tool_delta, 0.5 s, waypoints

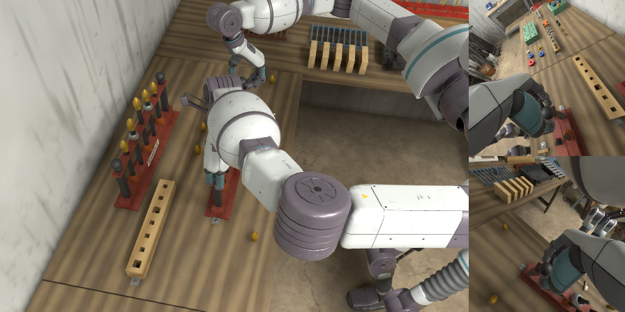R 23 966 1120, -26 96 1, 96 26 -2, 34, tips 22 31 153, 34 86 155, 9 86 155. L -52 967 738, 1 97 26, 2 -26 96, 34, tips 21 -31 153, 33 -85 154, 9 -85 155. Camera 1172, 0 77 63, 100 0 0

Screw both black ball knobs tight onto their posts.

R501500500500503512489t500505500i500494499m500494499 L500500500501498511479t502479495i499509498m500511497
